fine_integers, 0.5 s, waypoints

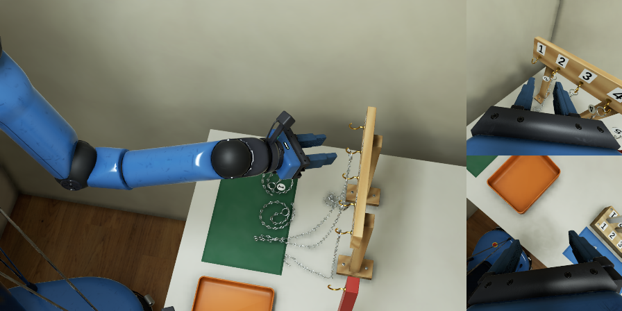R 463 4 100, 31 24 -92, 88 -44 18, 94. L 616 477 247, 65 63 -42, 70 -71 1, 39. Camera 758 -260 1422, -22 48 -85, 93 38 -3
46338,408,9989,-25592,-16490,-6148,9400,61635,47694,24707,-21810,-8957,-13936,3872

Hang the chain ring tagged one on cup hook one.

46367,432,9971,-25595,-16492,-6145,9400,60157,47847,22512,-20848,-16726,-16445,6397
